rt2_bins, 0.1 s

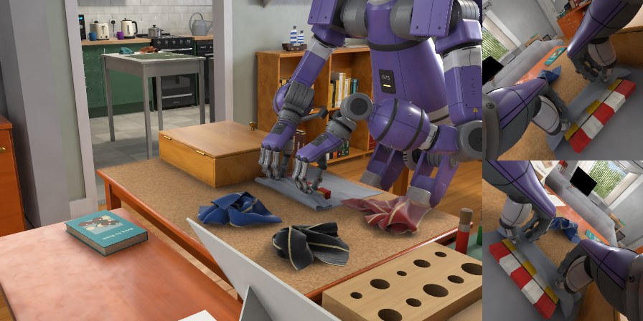R 420 -27 819, 1 0 -100, 96 28 1, 9, tips 16 36 124, 21 61 125, 4 60 125, -13 55 122. L 416 90 820, 2 0 -100, -96 28 -2, 14, tips 16 -33 124, 21 -62 125, 4 -62 125, -13 -57 121. Base. Camera 1189 924 1239, -54 -79 -30, -83 56 -1

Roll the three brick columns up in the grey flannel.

0 128 128 130 128 128 128 206 128 125 128 128 130 128 128 130 128 128 132 128 128 128 130 128 128 128 204 128 130 128 128 127 128 128 126 128 128 125 128 128 128 128
